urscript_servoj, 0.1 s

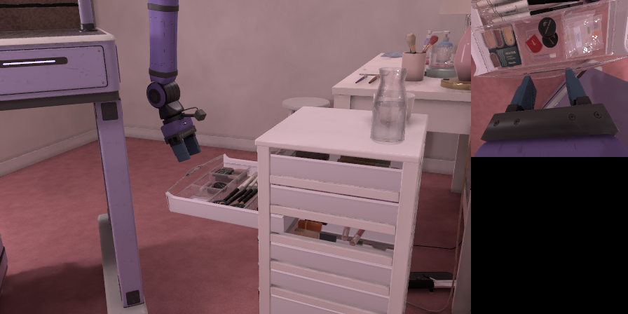R joints -91 81 8 102 -127 30 -7, 204 468 114, 25 27 -93, 73 -69 0, 53. Camera 1372 210 504, -89 31 -32, 34 94 -3
servoj([-1.5886, 1.4064, 0.1453, 1.7854, -2.2246, 0.5232, -0.1285])
rq_move(110)

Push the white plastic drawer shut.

servoj([-1.6316, 1.4596, 0.1806, 1.8527, -2.3128, 0.7238, 0.0069])
rq_move(121)
